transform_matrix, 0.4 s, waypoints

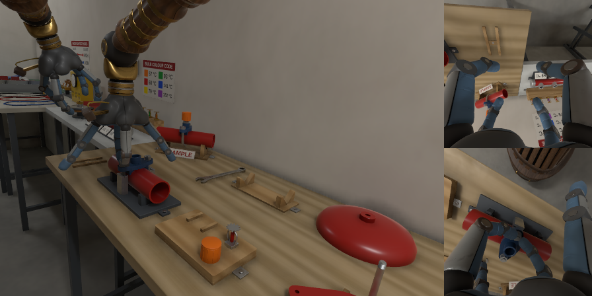R 490 46 975, 0 0 -100, 29 96 0, 11, tips 0 -15 162, 132 0 169, 1 16 162, -133 0 168. L 499 405 1087, 39 15 -91, -70 69 -19, 110, tips 0 65 179, 64 0 179, 0 -65 179, -65 0 178. Base. Camera 199 -593 1238, 69 67 -29, 71 -69 9
right matrix: -0.959 0.285 -0.002 0.490 0.285 0.959 -0.004 0.046 0.001 -0.005 -1.000 0.975; gripper: 0.011; thumb: 0.000 -0.015 0.162; index: 0.132 0.000 0.169; middle: 0.001 0.016 0.162; ring: -0.133 0.000 0.168
left matrix: -0.595 -0.701 0.393 0.499 -0.711 0.687 0.149 0.405 -0.374 -0.191 -0.908 1.087; gripper: 0.110; thumb: 0.000 0.065 0.179; index: 0.064 0.000 0.179; middle: 0.000 -0.065 0.179; ring: -0.065 0.000 0.178
base: 0.000 0.000 0.000

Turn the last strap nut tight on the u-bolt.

right matrix: -0.675 0.738 0.000 0.491 0.738 0.675 -0.004 0.046 -0.003 -0.002 -1.000 0.974; gripper: 0.000; thumb: 0.000 -0.009 0.158; index: 0.131 0.000 0.170; middle: -0.001 0.005 0.155; ring: -0.125 0.000 0.173
left matrix: -0.595 -0.701 0.393 0.500 -0.711 0.687 0.150 0.406 -0.375 -0.190 -0.907 1.087; thumb: 0.000 0.064 0.179; index: 0.065 0.000 0.179; ring: -0.065 0.000 0.179
